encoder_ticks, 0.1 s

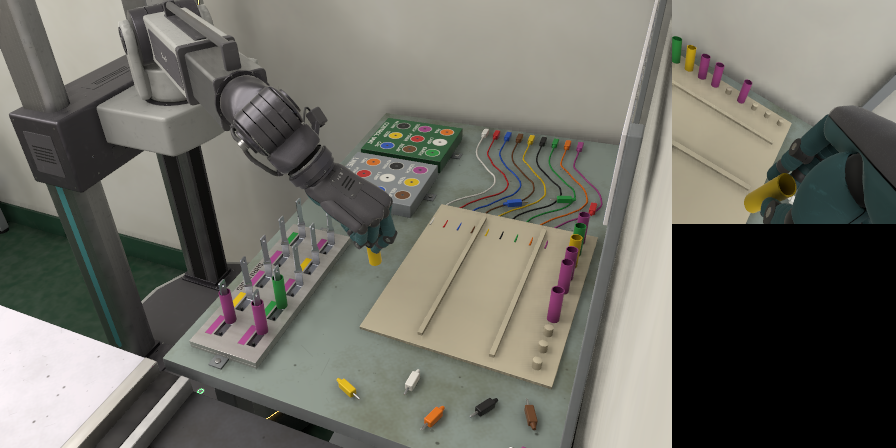R joints 38 95 154 31 -71 -37, 661 -334 977, 0 19 -98, 100 -1 0, 11, tips 16 33 122, 24 61 123, 6 58 122, -8 28 64, -17 31 57. Torso joints 619. Base. Camera 981 -986 1517, -41 71 -57, 89 45 -7
2477,3126,154,2399,1237,1622,11,16,33,122,24,61,123,6,58,122,-8,28,64,-17,31,57,619,0,0,2048

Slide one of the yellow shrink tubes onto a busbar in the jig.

2535,3126,136,2439,1184,1580,0,17,45,118,23,55,122,6,55,121,-8,28,64,-16,31,58,618,0,0,2048
